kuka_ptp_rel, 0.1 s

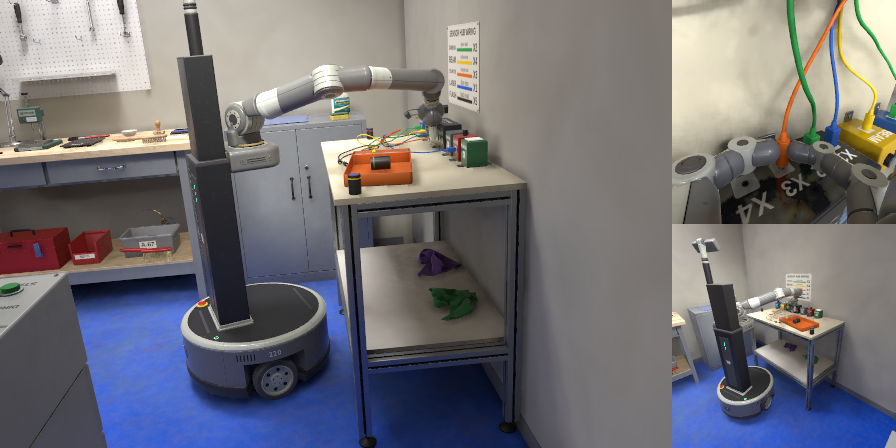R joints 56 71 71 63 -57 81 -99, 757 -169 900, 24 49 -84, 27 80 54, 6, tips 0 -16 158, 30 126 156, 0 13 161, -30 127 155. Torso joints 661. Base. Camera -406 -2128 1274, 33 89 -30, 93 -37 -8

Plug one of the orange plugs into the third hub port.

PTP_REL {A1 -0.32, A2 0.12, A3 -0.14, A4 -0.62, A5 -0.04, A6 0.30, A7 -0.31}
GRIP(0.0)
